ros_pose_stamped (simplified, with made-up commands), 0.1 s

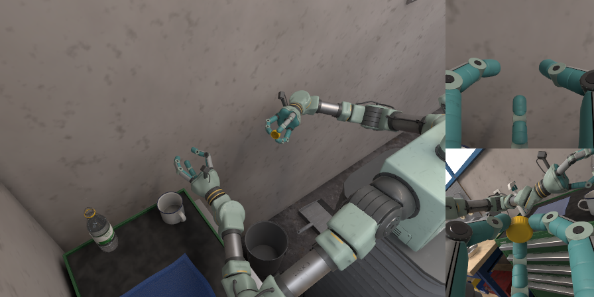R 464 150 213, -42 89 17, 39 35 -85, 25, tips 0 -20 146, 17 10 146, -19 11 146. L 545 454 213, 99 1 13, -6 -85 52, 50, tips 0 33 147, 28 -17 147, -28 -17 146. Camera -119 718 1041, 57 -34 -75, -56 -83 -4
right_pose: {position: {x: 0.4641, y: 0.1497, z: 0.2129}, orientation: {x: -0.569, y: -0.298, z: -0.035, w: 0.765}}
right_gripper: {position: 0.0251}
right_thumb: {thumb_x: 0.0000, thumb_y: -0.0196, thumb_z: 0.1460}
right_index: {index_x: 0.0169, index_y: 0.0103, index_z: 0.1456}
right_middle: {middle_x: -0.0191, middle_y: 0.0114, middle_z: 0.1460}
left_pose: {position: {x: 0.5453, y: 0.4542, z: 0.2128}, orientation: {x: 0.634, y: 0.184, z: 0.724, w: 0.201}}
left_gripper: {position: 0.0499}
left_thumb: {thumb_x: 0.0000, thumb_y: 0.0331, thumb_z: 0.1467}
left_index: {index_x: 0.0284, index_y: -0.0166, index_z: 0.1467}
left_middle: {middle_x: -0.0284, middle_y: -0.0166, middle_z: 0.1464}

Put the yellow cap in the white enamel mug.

right_pose: {position: {x: 0.4641, y: 0.1495, z: 0.2130}, orientation: {x: -0.570, y: -0.298, z: -0.035, w: 0.765}}
right_gripper: {position: 0.0101}
right_thumb: {thumb_x: -0.0020, thumb_y: -0.0026, thumb_z: 0.1380}
right_index: {index_x: -0.0012, index_y: 0.0005, index_z: 0.1356}
right_middle: {middle_x: 0.0038, middle_y: -0.0027, middle_z: 0.1320}
left_pose: {position: {x: 0.5403, y: 0.4017, z: 0.2146}, orientation: {x: 0.663, y: 0.081, z: 0.707, w: 0.232}}
left_index: {index_x: 0.0282, index_y: -0.0168, index_z: 0.1469}
left_middle: {middle_x: -0.0288, middle_y: -0.0170, middle_z: 0.1466}
